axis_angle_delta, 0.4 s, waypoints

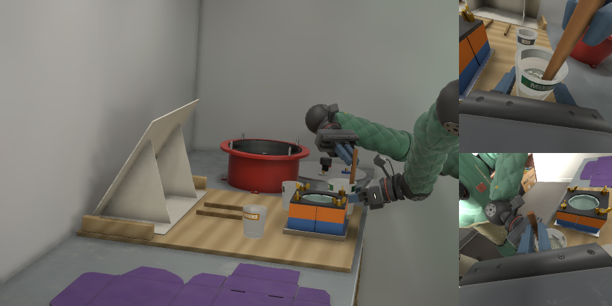R 571 -456 154, -17 91 -37, 98 19 1, 11. L 599 -448 52, 82 -47 -32, -50 -87 0, 68. Base. Camera 1303 1444 576, -20 -96 -21, -98 19 7

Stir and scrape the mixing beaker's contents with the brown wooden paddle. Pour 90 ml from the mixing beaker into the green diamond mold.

right position: 5.3 -1.2 -0.2; rotation: 0.77 0.56 0.30 0.4; gripper: 0.0
left position: 0.2 -0.1 -0.1; gripper: 6.4
base: 0.0 0.0 -0.1
